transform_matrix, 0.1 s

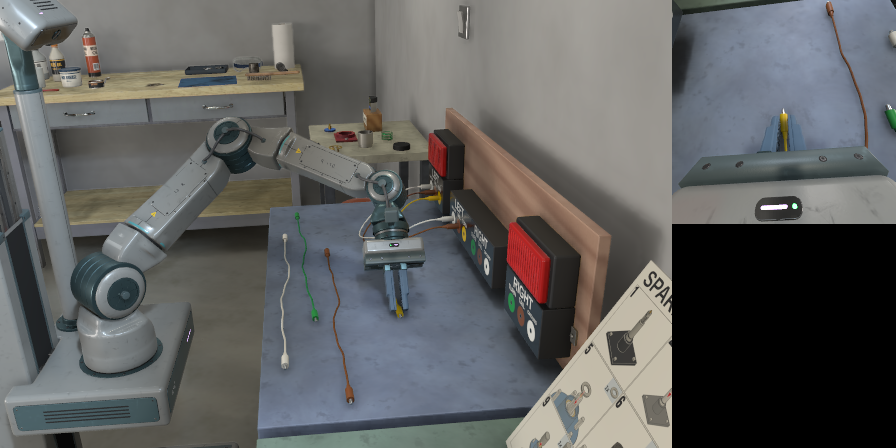R 616 -130 18, 0 -66 -75, -100 0 0, 11. Base. Camera 457 -1149 589, 5 93 -37, 100 -6 -4
matrix: 0.001 -1.000 0.001 0.616 -0.752 -0.002 -0.659 -0.130 0.659 0.000 -0.752 0.018; gripper: 0.011
base: 0.000 0.000 0.000

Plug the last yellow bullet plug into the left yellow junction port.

matrix: 0.011 -1.000 0.010 0.616 -0.752 -0.015 -0.659 -0.129 0.659 0.000 -0.752 0.021; gripper: 0.000
